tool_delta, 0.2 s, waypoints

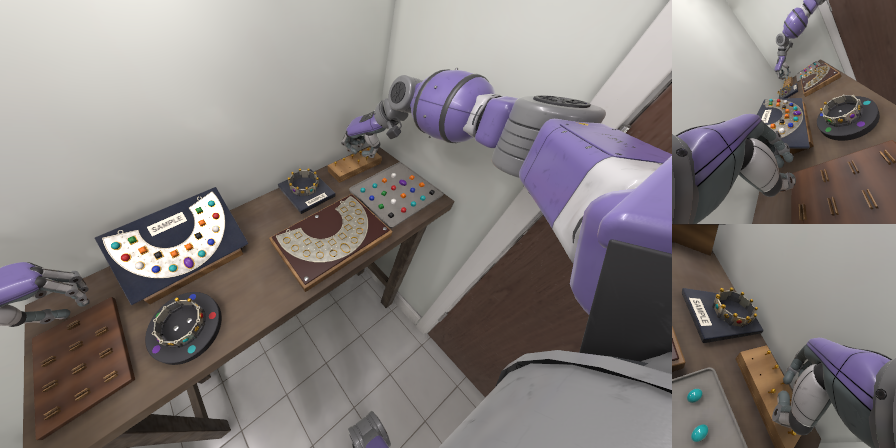R 69 459 613, 6 99 12, -90 0 44, 5, tips 17 33 106, 18 61 108, 7 44 74, -10 40 66. L -455 433 164, 12 98 16, -60 20 -78, 16, tips 15 -31 124, 24 -61 125, 6 -62 125, -10 -40 66. Base. Head -34 52. Camera 507, 0 79 62, 100 0 0

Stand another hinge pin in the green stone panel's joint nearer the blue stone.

R501500502500499500500t500500500i500500500m500500500r500500500 L500500500500500500501t500500500i500499500m500500500r500500500 B500500500
